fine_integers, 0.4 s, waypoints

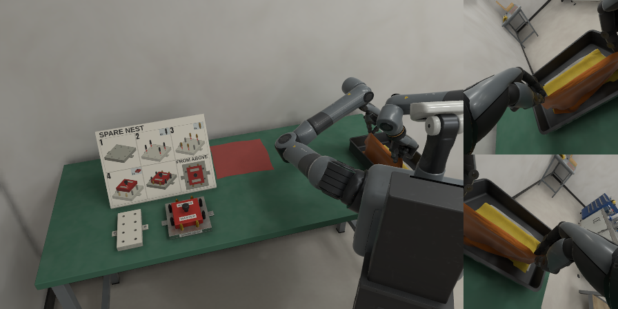R 455 52 938, -4 6 -100, 60 -79 -7, 0, tips 15 37 122, 24 50 123, 6 45 64, -14 43 56. L 606 178 953, -4 5 -100, -61 79 7, 0, tips 16 -53 121, 25 -64 124, 6 -46 64, -14 -43 56. Base. Camera -801 132 1778, 73 36 -58, 41 -91 -6
45484,5223,93765,-29127,-9821,306,0,1538,3746,12217,2379,5022,12312,560,4476,6372,-1355,4273,5639,60582,17840,95309,10084,-29474,-998,0,1638,-5317,12127,2510,-6419,12372,560,-4576,6412,-1361,-4332,5612,0,0,0

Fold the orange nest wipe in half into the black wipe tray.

45068,5821,93841,-29100,-9916,296,0,1778,4629,11939,2283,4208,11954,560,4478,6363,-1330,4162,5752,60159,18496,95345,10195,-29436,-1032,77,1865,-6036,11831,2431,-5761,12208,560,-4516,6336,-1341,-4341,5613,0,0,-1
